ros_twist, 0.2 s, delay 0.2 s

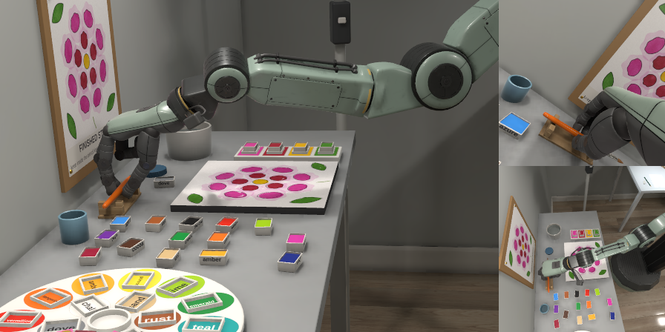R 878 265 34, 31 1 -95, 95 3 31, 6, tips 20 43 149, 30 67 150, 8 69 150, -14 52 68. Camera 356 1390 425, 25 -93 -29, -97 -24 -5

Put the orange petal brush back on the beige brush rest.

twist: {linear: {x: 0.000, y: 0.000, z: -0.005}, angular: {x: 0.00, y: 0.00, z: 0.00}}
gripper: {position: 0.000}
thumb: {thumb_x: 0.000, thumb_y: 0.000, thumb_z: 0.000}
index: {index_x: 0.000, index_y: 0.000, index_z: 0.000}
middle: {middle_x: 0.000, middle_y: 0.000, middle_z: 0.000}
ring: {ring_x: 0.000, ring_y: 0.000, ring_z: 0.000}
